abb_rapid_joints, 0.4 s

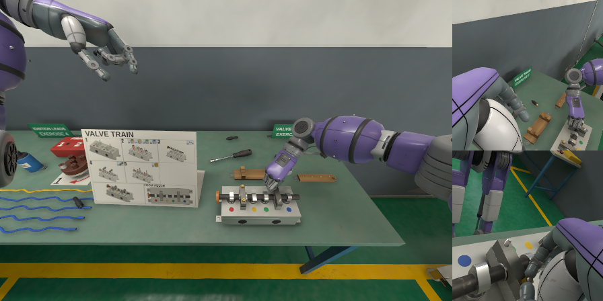R joints 92 42 -100 75 127 -78 -106, 429 -176 109, -3 4 -100, -62 78 5, 1, tips 17 34 106, 18 56 108, 6 43 74, -10 40 66. L joints 90 41 -20 73 102 -111 13, 461 224 488, -41 -49 -77, -77 64 0, 25, tips 15 -19 125, 15 -75 125, 6 -43 74, -10 -40 66. Torso joints 514. Base. Head 0 42. Camera 116 0 576, 74 0 -67, 0 -100 0
T_ROB_R: MoveAbsJ [92.4,42.4,-100.5,74.8,127.4,-78.3,-105.9], vmax, fine, tool0;
T_ROB_R: g_MoveTo 1.0;
T_ROB_R: Set_thumb [17.3,33.5,106.0];
T_ROB_R: Set_index [18.5,55.9,108.4];
T_ROB_R: Set_middle [6.5,43.3,74.1];
T_ROB_R: Set_ring [-9.7,40.2,65.9];
T_ROB_L: MoveAbsJ [90.2,40.7,-19.9,72.7,102.3,-110.6,12.9], vmax, fine, tool0;
T_ROB_L: g_MoveTo 25.0;
T_ROB_L: Set_thumb [14.9,-19.0,124.9];
T_ROB_L: Set_index [14.7,-74.7,125.5];
T_ROB_L: Set_middle [6.4,-43.3,74.4];
T_ROB_L: Set_ring [-9.9,-40.2,65.8];
Set_torso [513.9];
Set_base [0.0,0.0,0.0];
Set_head [-0.1,42.3];

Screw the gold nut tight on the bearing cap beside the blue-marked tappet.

T_ROB_R: MoveAbsJ [91.2,49.7,-99.2,83.4,126.5,-64.9,-89.9], vmax, fine, tool0;
T_ROB_R: g_MoveTo 0.3;
T_ROB_R: Set_thumb [20.4,55.6,94.3];
T_ROB_R: Set_index [22.7,36.3,94.6];
T_ROB_R: Set_middle [6.5,43.3,68.8];
T_ROB_R: Set_ring [-9.7,40.2,60.6];
T_ROB_L: MoveAbsJ [90.3,40.7,-19.9,72.4,102.2,-110.6,12.7], vmax, fine, tool0;
T_ROB_L: g_MoveTo 24.9;
T_ROB_L: Set_thumb [15.0,-19.0,124.9];
T_ROB_L: Set_index [14.6,-74.5,125.4];
T_ROB_L: Set_middle [6.3,-43.4,74.6];
Set_base [0.1,0.1,0.0];
